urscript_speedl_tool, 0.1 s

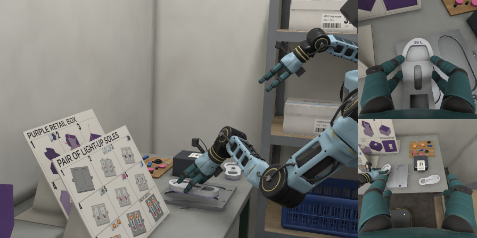R 322 217 1805, -68 70 21, 32 2 95, 112, tips 19 -66 131, 19 66 131, -19 66 131, -19 -66 131. L 51 523 1602, -54 75 37, 56 -1 83, 50, tips 19 33 131, 19 -33 131, -19 -36 131, -19 36 131. Base. Camera 592, 1 19 98, 100 -3 0

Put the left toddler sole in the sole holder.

speedl(in_tool([0.000, 0.000, 0.000, 0.00, 0.00, 0.00]), a=5) # right
rq_move(0) # right
set_thumb([0.000, 0.000, 0.000]) # right
set_index([0.000, 0.000, 0.000]) # right
set_middle([0.000, 0.000, 0.000]) # right
set_ring([0.000, 0.000, 0.000]) # right
speedl(in_tool([-0.007, 0.024, 0.044, 0.37, 0.01, -0.38]), a=5) # left
rq_move(140) # left
set_thumb([0.000, 0.000, 0.000]) # left
set_index([0.000, 0.000, 0.000]) # left
set_middle([0.000, 0.000, 0.000]) # left
set_ring([0.000, 0.000, 0.000]) # left
set_base([0.000, 0.000, 0.00])
